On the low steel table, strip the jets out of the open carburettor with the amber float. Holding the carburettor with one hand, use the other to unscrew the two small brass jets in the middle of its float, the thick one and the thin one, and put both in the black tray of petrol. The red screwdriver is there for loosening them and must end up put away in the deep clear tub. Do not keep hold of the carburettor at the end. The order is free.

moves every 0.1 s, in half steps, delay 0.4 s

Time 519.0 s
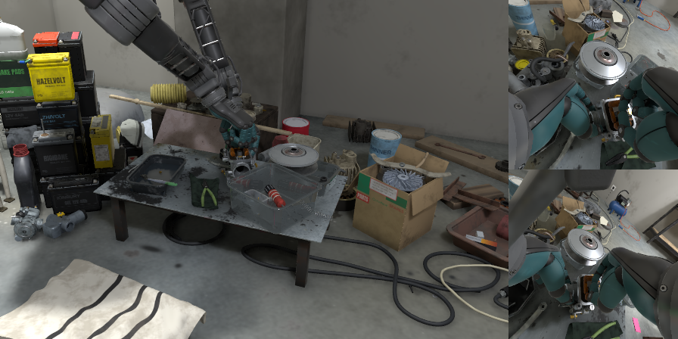C527 R492634538500600500594500465000t517540607i519554608m506544567r490540560e441536475 L492644548475566429412454489017t515476624i515433625m507455563r490457556e445525609

Rt504518487m500501498r500501499
hold
R496506500
R491512500
R489516499502476501500 Lt501490498
R491516500501434503500e522484451
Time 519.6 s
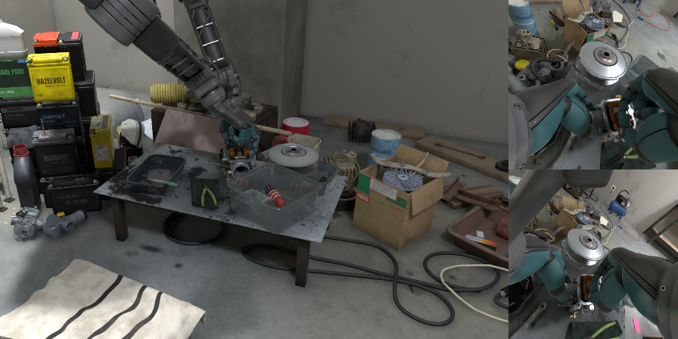C527 R492634538500600500594500465000t517540607i519554608m506544563r490542556e441536474 L492644548475566429412454489017t515476624i515433625m507455563r490457556e445525609

R492516498499402502500e534468436
R495516497499390502500e535462444
R493516501499388502500e534460459
R492516503499388502500t501517489r500501499e530462479
R488516505501388503500e535452515
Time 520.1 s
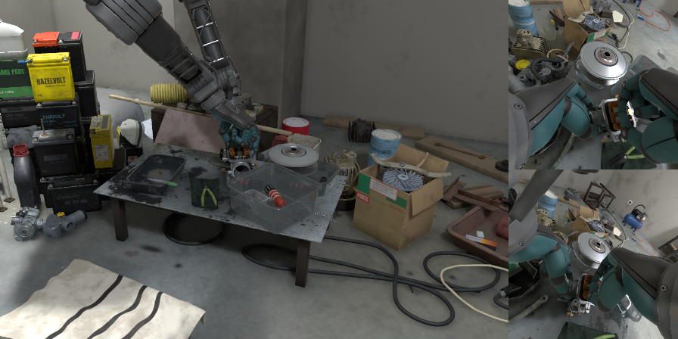C527 R492634538501600500600499505000t519540606i519554607m506545563r490542556e446532466 L492644549475566429412454489017t515476624i515433625m507455563r490457556e445525608

R488518505501390503500
R491516505500390500500e524460583
R490514506500392500500e495502578
R487514500496412503500e476532557
R486514497496454503500
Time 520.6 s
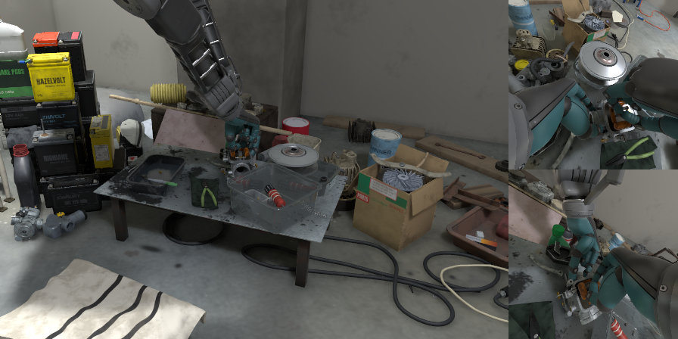C527 R493635538501600500550499587000t519539605i519554607m506545563r490543555e456518464 L493644548475566429412454489017t515477624i515433625m507455563r490457556e445525608

hold
hold
R489510499
R491504500t501514492i503487492
Rt500505498i501495498
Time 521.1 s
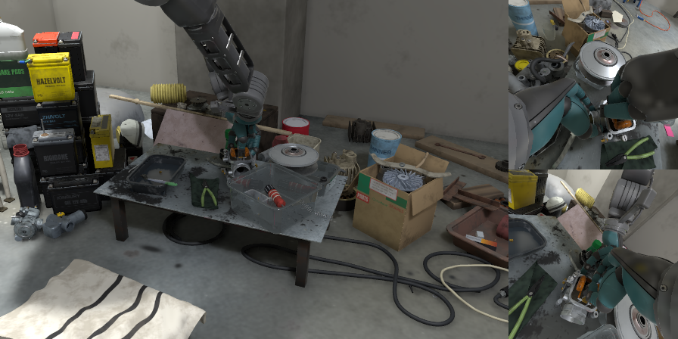C527 R494634539500600501493500600000t519539605i519554607m506545563r490543555e455519475 L492644548475566429412454489017t515476624i515433625m507455563r490457556e445525608

Rt500499500i500501500
Rt500496500i500503500
Rt500494501i499505500
R497502501500498500500t500496500
Ri499503500m500499504r500499503
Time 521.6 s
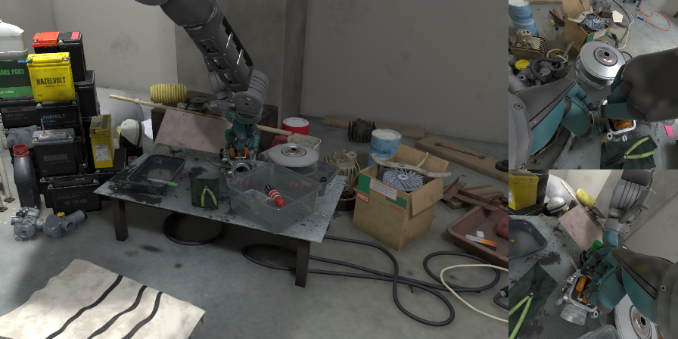C527 R493634539500600500493500600000t519539606i519554607m506545563r490543555e455519475 L492644548475566429412454489017t515476624i515433625m507455563r490457556e445525608

Rt499499500i500502500m500499507r500499505
R502500501500504500500m500498507r500499505
R500498500500520500500t499499500m500500503r500499505
R500496500500540500500t499499500i500501500m500500502r500499505
R502496501500566500500m500500502r500499504
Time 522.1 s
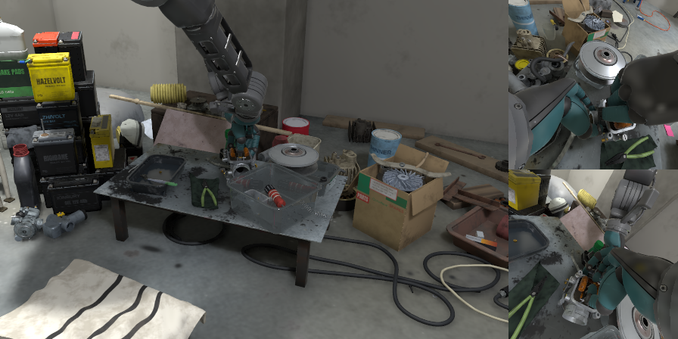C527 R493635538500600500492500600002t519535606i518559607m506543567r490542558e455519476 L492644548475566429412454489017t516476624i515433625m507455563r490457556e445525608

R502498501500588500500m500500502r500499503
R498500499501598498500m500500502
R497500501501600498500m500500502e478538454
R496500503500600500500e455570455
R496502498500600500500m500501502
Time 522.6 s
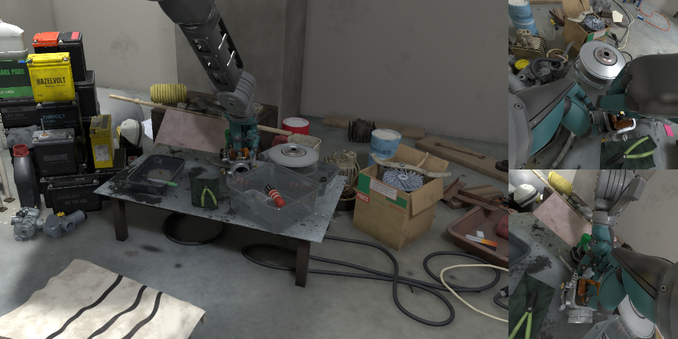C527 R493634538499600500537500593004t518533606i518561607m506543572r490541565e457515468 L492644548475566429412454489017t516476624i515433625m507455563r490457556e445525608

R497502496498600499500
R500500500499598497500e463546544
R501498503499598497500
R498498504499592497500
R496502503498560499500
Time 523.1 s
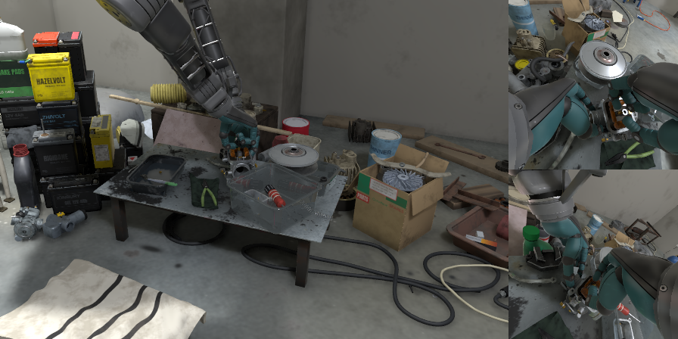C527 R492634538499600500596501527004t518533606i518561607m506543574r490540566e448530462 L492644548475566429412454489017t516476624i515433625m507455563r490457556e445525609

R497502501
hold
hold
hold
hold
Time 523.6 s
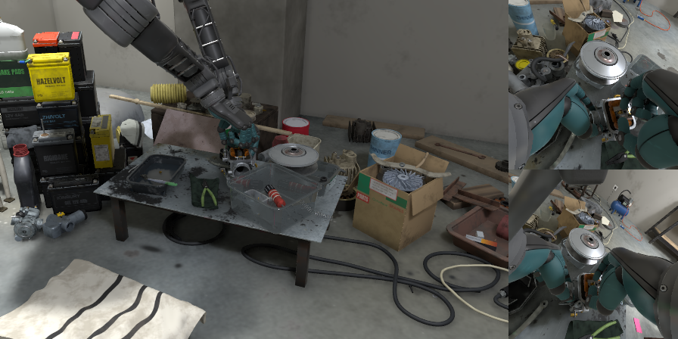C527 R491634538499600500594501465004t518533606i518561607m506544574r490540566e441537474 L492644549475566430412454489017t516476624i515433625m507455563r490457556e445525609

R502500505
R504500504
hold
hold
hold
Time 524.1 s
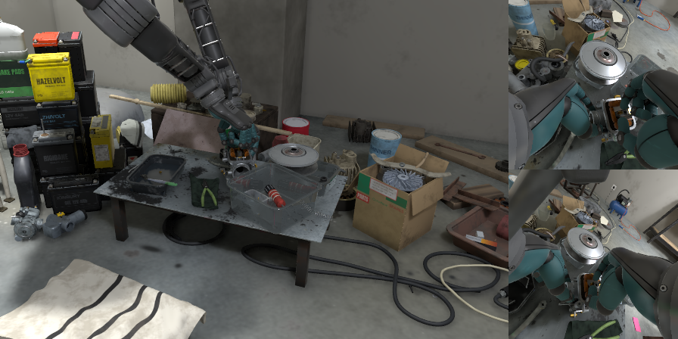C527 R491634538500600500594500465004t518533606i518561607m506544574r490540566e441537474 L492644548475566429412454489017t516476624i515433625m507455563r490457556e445525609

R499498502
Rt500505500i500496500
hold
Rt500504500i500496500
Ri501495500
hold
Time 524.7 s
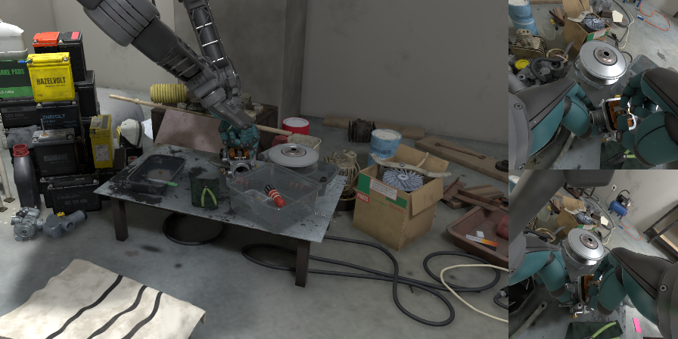C527 R492634538500600500594500466004t518533606i518561607m506544574r490540566e441536474 L492644548475566429412454489017t516476624i515433625m507455563r490457556e445525609

Rt500501500i501495500
Rt500502500i499500500
Rt500503500
Rt500504500i500501500
Rt500499500i500499500
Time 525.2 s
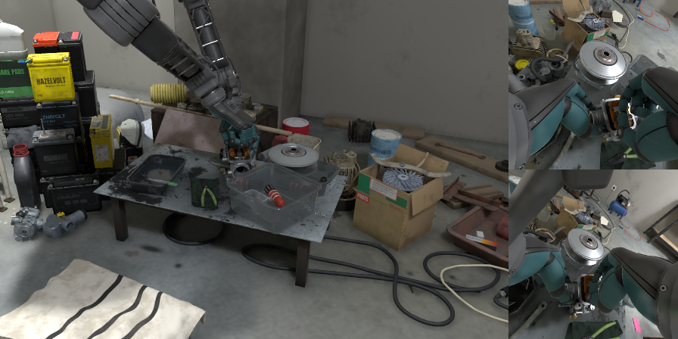C527 R492634538500600500594500465000t518538606i519555608m506544574r490540566e441536474 L492644548475566429412454489017t516476624i515433625m507455563r490457556e445525609

Rt500503497i501494497m500500498r500500499
Rt501509493i502488493m500500497r500500497
Rt503516489i504483488m500500497
Rt502517489m500500497r500500497
Rm500500497r500500497
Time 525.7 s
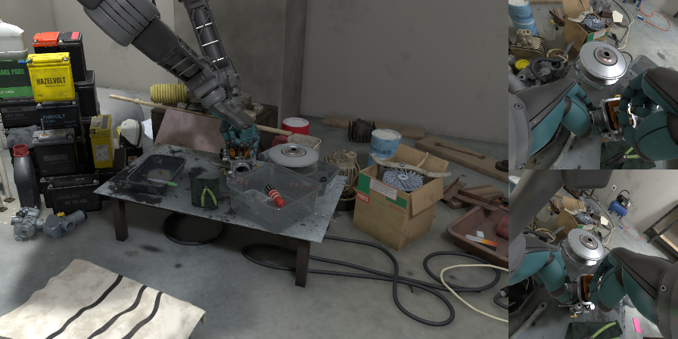C527 R492634538500600500594500465000t518540606i519555608m506544575r490540566e441536474 L492644548475566429412454489017t515476624i515433625m507455563r490457556e445525609

Rt503517488i504482487m500500497
Rm500500497r500500497
Rm500500497r500501497
hold
R497500501m500500497r500501498e504494500
